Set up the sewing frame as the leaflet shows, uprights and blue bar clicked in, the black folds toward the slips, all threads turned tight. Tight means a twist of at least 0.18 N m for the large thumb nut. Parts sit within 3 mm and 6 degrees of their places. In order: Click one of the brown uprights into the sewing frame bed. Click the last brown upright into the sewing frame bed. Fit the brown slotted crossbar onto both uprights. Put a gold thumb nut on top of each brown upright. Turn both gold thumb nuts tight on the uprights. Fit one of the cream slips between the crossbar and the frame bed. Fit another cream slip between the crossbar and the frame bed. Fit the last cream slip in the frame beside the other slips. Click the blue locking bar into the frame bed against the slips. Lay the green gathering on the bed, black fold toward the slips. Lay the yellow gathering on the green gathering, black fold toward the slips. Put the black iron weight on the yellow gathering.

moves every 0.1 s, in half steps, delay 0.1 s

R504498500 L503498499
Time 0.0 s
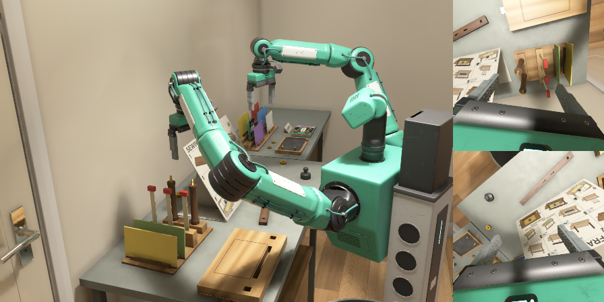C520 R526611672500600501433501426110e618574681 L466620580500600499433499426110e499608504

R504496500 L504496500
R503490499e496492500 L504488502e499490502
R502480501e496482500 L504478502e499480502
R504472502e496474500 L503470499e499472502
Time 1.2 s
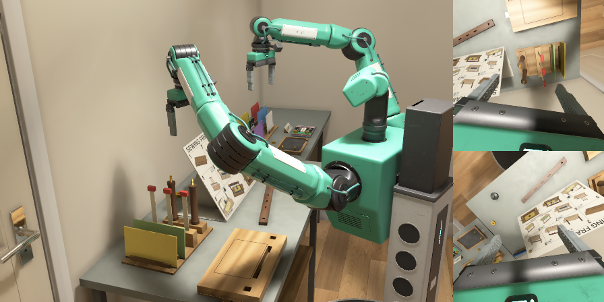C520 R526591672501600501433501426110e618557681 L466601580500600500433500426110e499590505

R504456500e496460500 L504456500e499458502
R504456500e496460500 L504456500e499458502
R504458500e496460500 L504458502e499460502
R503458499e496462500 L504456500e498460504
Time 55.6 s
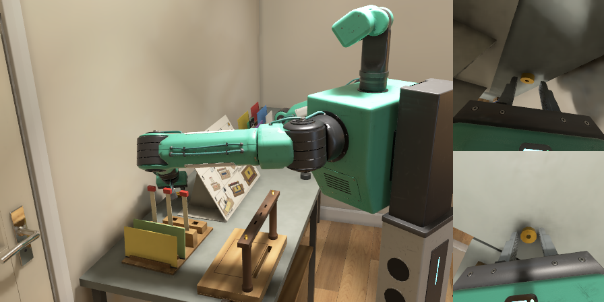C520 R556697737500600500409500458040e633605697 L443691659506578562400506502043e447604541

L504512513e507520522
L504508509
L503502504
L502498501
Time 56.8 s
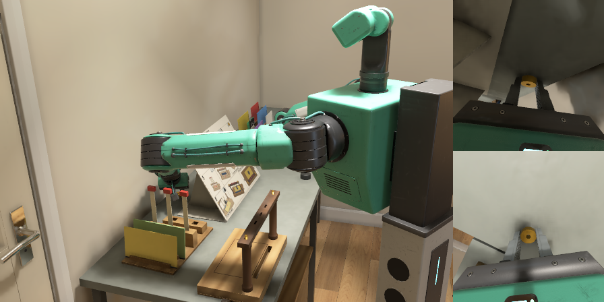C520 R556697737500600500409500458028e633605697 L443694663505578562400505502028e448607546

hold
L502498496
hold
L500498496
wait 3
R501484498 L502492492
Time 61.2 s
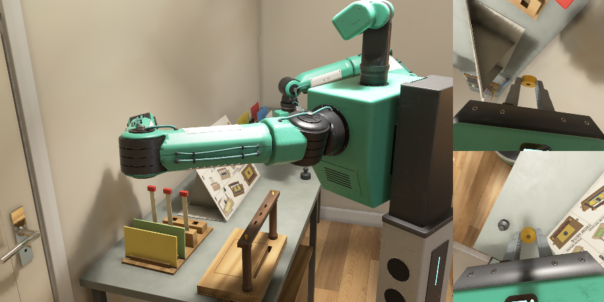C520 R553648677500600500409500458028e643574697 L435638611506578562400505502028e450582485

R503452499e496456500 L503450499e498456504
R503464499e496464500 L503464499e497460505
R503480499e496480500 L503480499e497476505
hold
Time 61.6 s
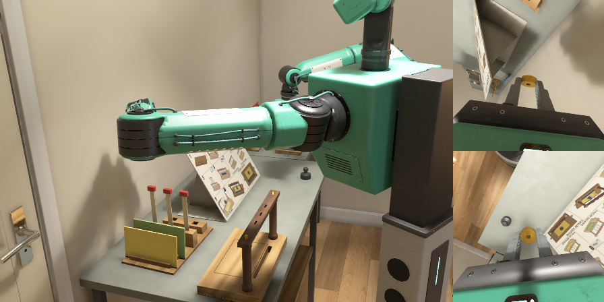C520 R553638677500600500409500458028e643564697 L435628611506578562400505502028e450572485

hold
hold
hold
hold
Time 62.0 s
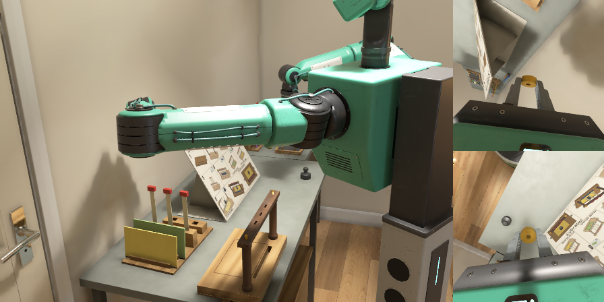C520 R553638677500600500409500458028e643563697 L435627611506578562400506502028e450572485

B500499503
B500498512
B500495523
B499493534
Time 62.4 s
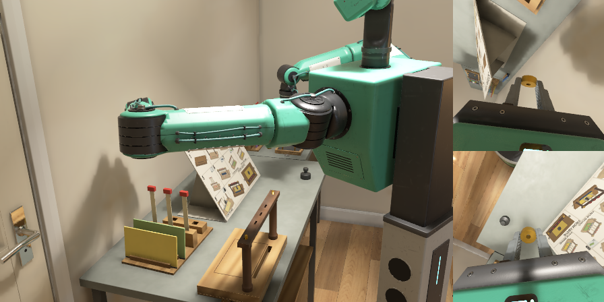C520 R551638676500600500410500456028e641563697 L434627607504578562400505500028e451572483

B499491544
B500490552
B500488560
B499486567
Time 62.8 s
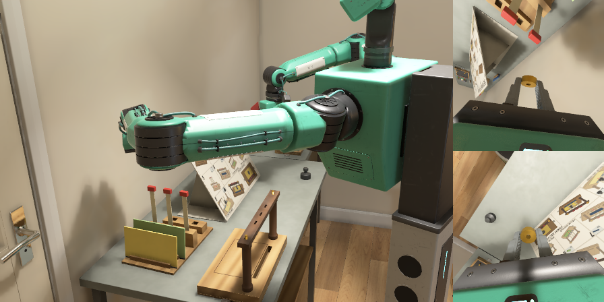C520 R536638670500600500417500444028e625563703 L430627585495578562401505486028e463572466

B499485572
B500485576
B500485579
B500484579
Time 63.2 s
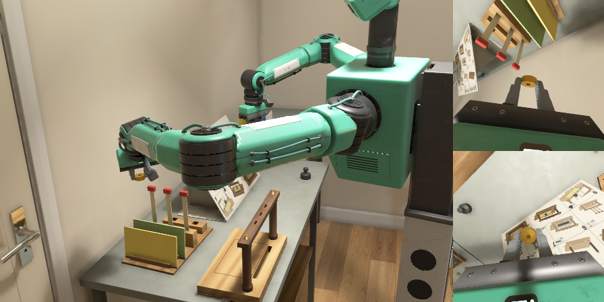C520 R512638654500600500434500425028e586563708 L431627545480578559408505461028e496572436

B500484578
B500485575
B499486571
B499487565
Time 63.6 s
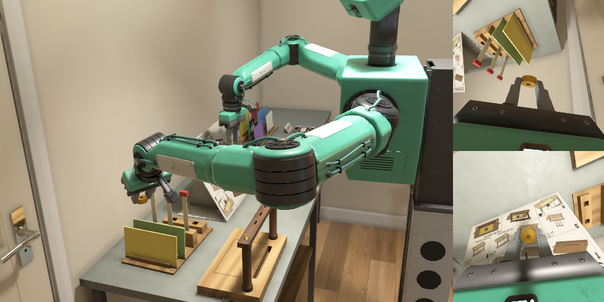C520 R496638637500600500451500413028e562563706 L439627514468578554418506444028e520572422

B500488559
B500490551
B499492542
B499494531
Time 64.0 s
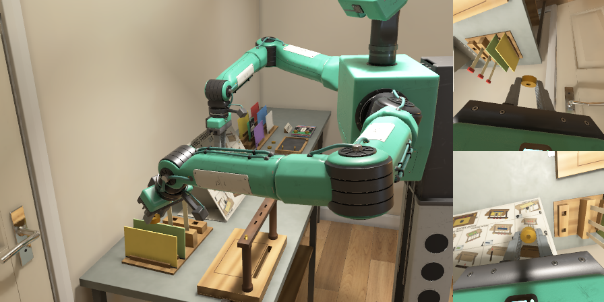C520 R486638620500600500466500406028e537563699 L451627489460578548429505430028e548572413

B500495521
B500497511
hold
hold
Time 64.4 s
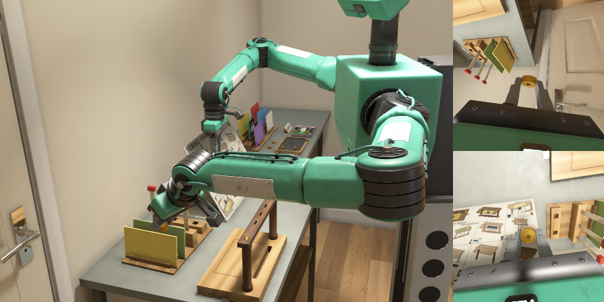C520 R484638615500600500472500404028e528563695 L455627482457578545432505426028e559572410

hold
hold
R514496491500492500500 L520498510500506500500
R524496479500482500500 L539500520500514500500
R540492462500468500500 L566500534500528500500
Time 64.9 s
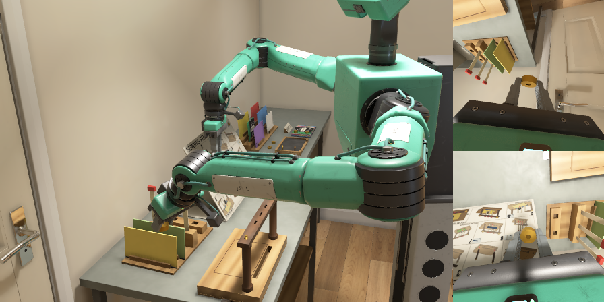C520 R484638614500600500474500404028e528563695 L456627483458578546431506428028e560572410

R555490445500454500500 L588502548500540500500
R563488434500446500500 L600504554500550500500
R565486430500444500500e467488454 L600506554500554500500
R563488429500444500500e466484449 L597510552500554500500
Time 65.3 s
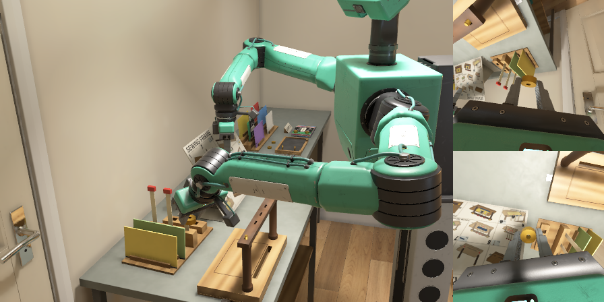C520 R495636602500600500505500400028e523562690 L474628492472578556414505449028e565574408

R563490426500444500500 L592512552502556501500
R561492430498444499500 L586516547500558500500e484498505
R560494432498442499500 L580522541500558500500e473498509
R556496434500442500500 L569526536500556500500e464500513
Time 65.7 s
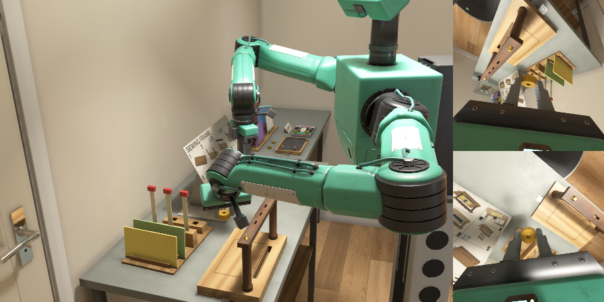C520 R508634586500600500546500411028e516560677 L494631502497578562401505489028e566575408

R555500436500442500500 L558530528501552498500
R551506441500442500500 L538532517500544500500
R546510445500442500500 L524532510500532500500
R540516453498444499500 L513528505500518500500
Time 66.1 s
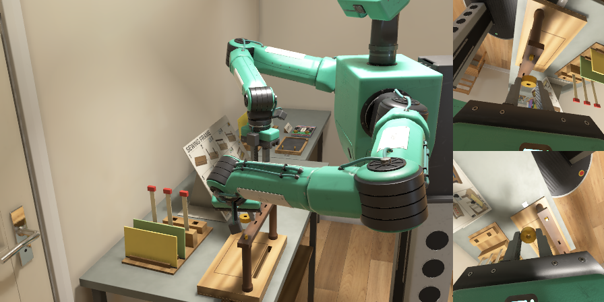C520 R519634571500600500580500440028e508560662 L505638507521578559404505527028e559576410

R533524463498446499500e484516453 L505522503
R522530475500456500500 L502512501
R514532487499466502500
R506528496499482502500
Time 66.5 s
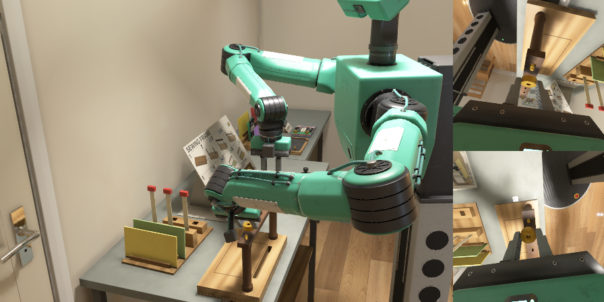C520 R526640562500600500597500476028e504563651 L507643508526578558406505535028e556578411

R504524502500494500500
L503498504
R503502504
hold
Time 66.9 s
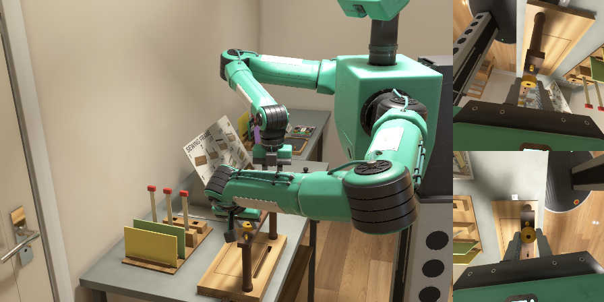C520 R526645562500600500599500484028e503567649 L507643508525578558406505535028e556578411

hold
R503504508 L498498490496500500500
R503508515 L494500481493500501500
R505510516497500501500 L494502481492500503500
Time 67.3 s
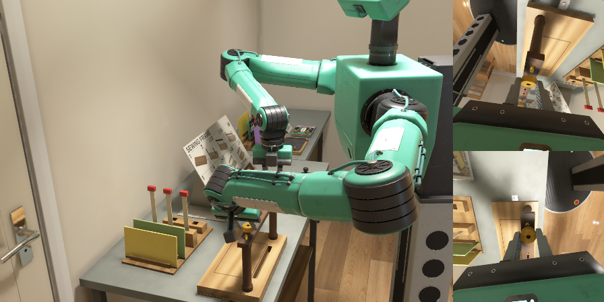C520 R527646563500600500599500484028e504567650 L506644506525579556406505535028e556577411

R504508513 L498504486
R504508509 L499506493497500501500
R503508504 L501506498
R501508503 L502506501
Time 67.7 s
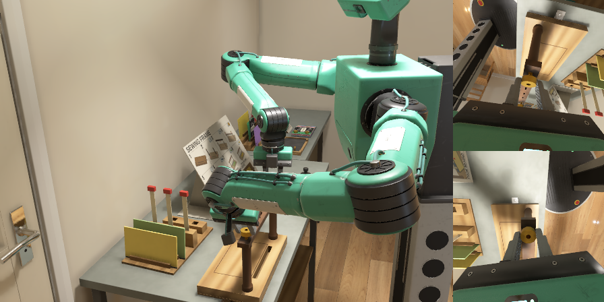C520 R527648565500600499599500484028e504568652 L505645503525581554406506534028e557577411

R501508503 L504506502
L503504504
hold
hold
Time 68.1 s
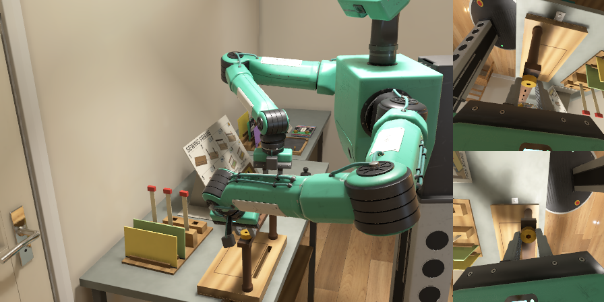C520 R527649565500600499599500484028e504569652 L505646503524581554406505534028e557578411

L502498501
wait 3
L501498503500500500511
hold
hold
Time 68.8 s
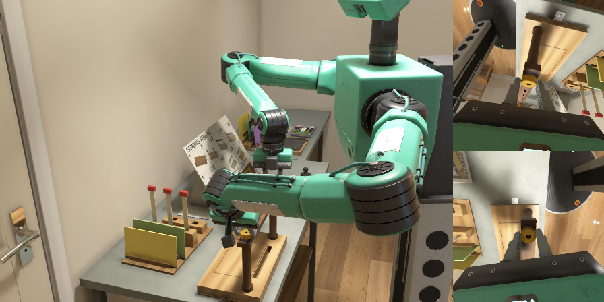C520 R527649565500600499599500484028e504569652 L505646503524581554406505534039e557578411

L504498502
L504498502497500501500
L504500502489500503500
L504502502480500508500
L501502503474500511500
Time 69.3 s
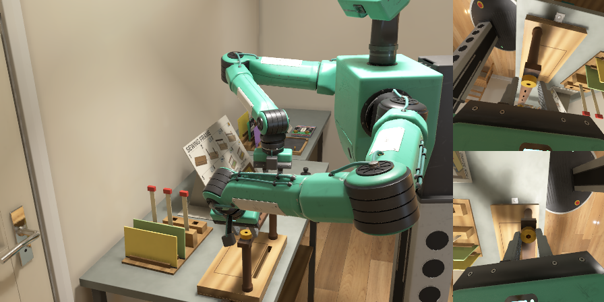C520 R527649565500600499599500484028e504569652 L505647503523583551406506534039e556578411

L501502503468500515500
L502502501466500514500
L502500501466502514500
L502500501466502514500e460474520
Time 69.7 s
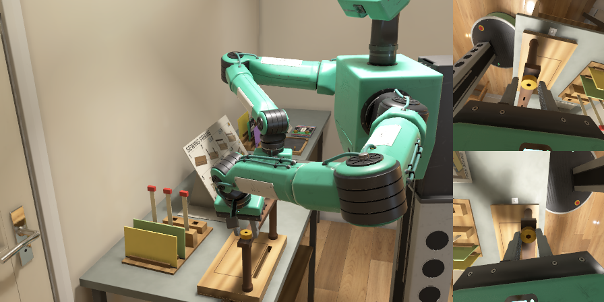C520 R527649565500600499599500484028e504569652 L505648503515594531406504533039e552575413

L500500500468500515500
L500498500470500514500
L502498501477500510500
L502498501485500508500
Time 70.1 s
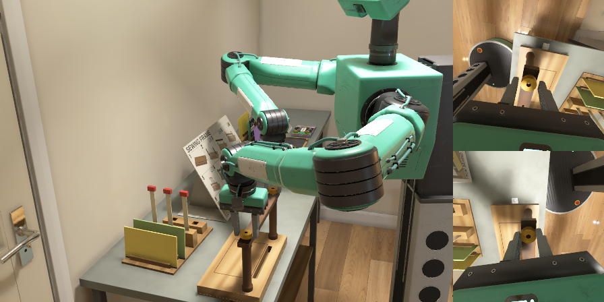C520 R527649565500600499599500484028e504569652 L505648503503600506406501533039e542570419

L504498502492484503500
L504498502496448500500
L502498501498416499500e496498503
L502498501498402499500
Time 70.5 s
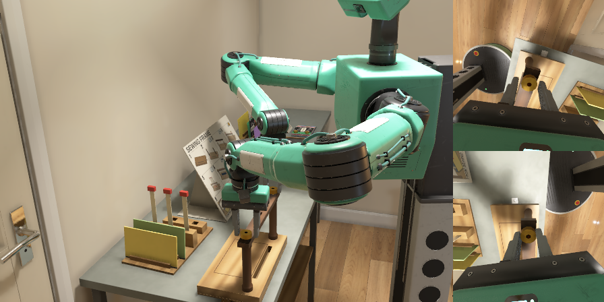C520 R527649565500600499599500484028e504569652 L505648503500600500401500516039e541569420

L502498501498400499500
L503500504500400500500e497502501
L503498504500402500500
L502498501498402499500
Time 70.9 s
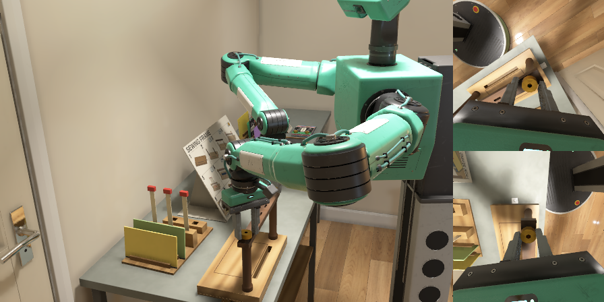C520 R527649565500600499599500484028e504569652 L505648503501600500417500445039e541570420

L502498501498402499500e496500503
L502498501500402500500
L501498503499400502500
L502498501498400499500
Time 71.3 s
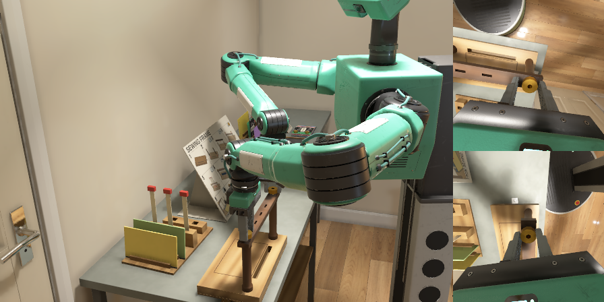C520 R527649565500600499599500484028e504569652 L505648503501600500475500403039e541570420

L504498502498402499500e497502501
L501498503500402500500
L501498503499402502500e496496503
L502498501498402499500
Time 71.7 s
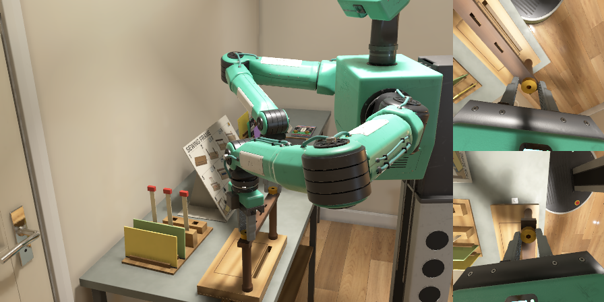C520 R527649565500600499599500484028e504569652 L505648503501600500548499412039e541571420

L504498502500402500500
L504500502500400500500
L502498501498416499500e495498504
L501498503498454499500
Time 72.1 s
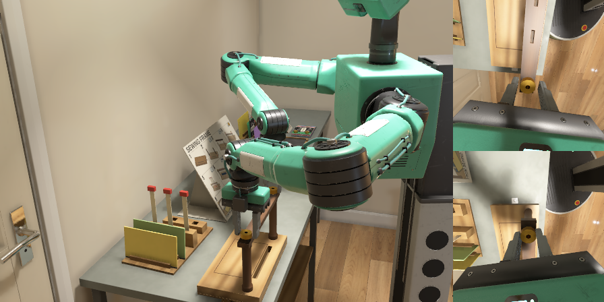C520 R527649565500600499599500484028e504569652 L505648503501600500595499468039e541572420

hold
hold
L502498501499500502485
hold
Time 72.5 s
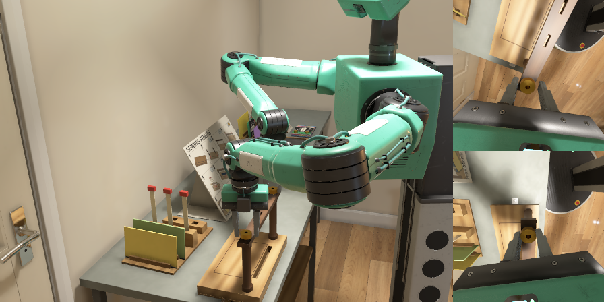C520 R527649565500600499599500484028e504569652 L505648503501600499599499488039e541571420

hold
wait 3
L504498502500502500510
L504498502500502500507
L504498502500500500500
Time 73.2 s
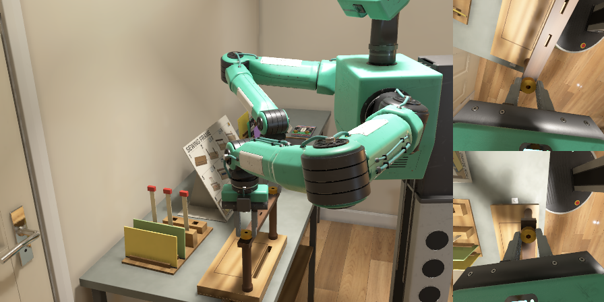C520 R527649565500600499599500484028e504569652 L505648503501600499599499487037e541571420

hold
L502498501
L501498498
L501498498500500500488
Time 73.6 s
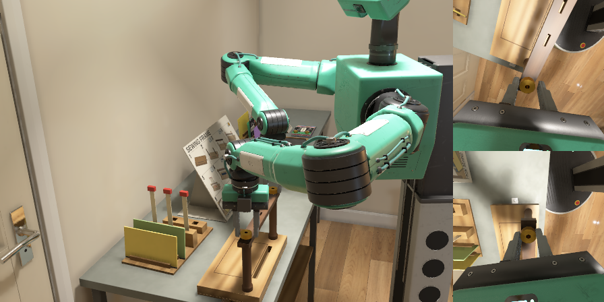C520 R527649565500600499599500484028e504569652 L505648503501600499599499487036e541571420

hold
L504498500
hold
hold
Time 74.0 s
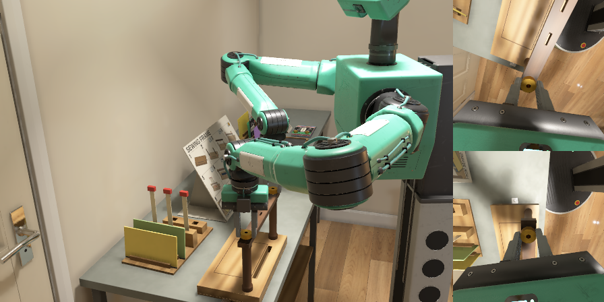C520 R527649565500600499599500484028e504569652 L505648502501600500599499487028e541571420

hold
R502498501
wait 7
R502498501500546500505 L504498502500546500500
R502498501500594500500 L504498500500592500500
R502498501500610500500 L504498502500610500500e497498501
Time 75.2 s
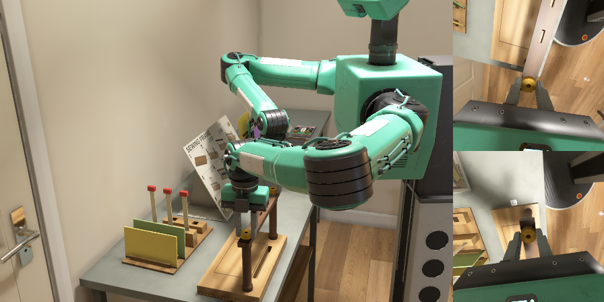C520 R527649565500600500592500461028e504570652 L505648502500600500594500465028e542571419

R502500501500610500500 L504498502500612500500
R502500501500612500500 L504498502500612500500e497496501
R502500501498612499500 L504498502501610498500
R503500499498612499500e499510502 L504498502501612498500e497494501
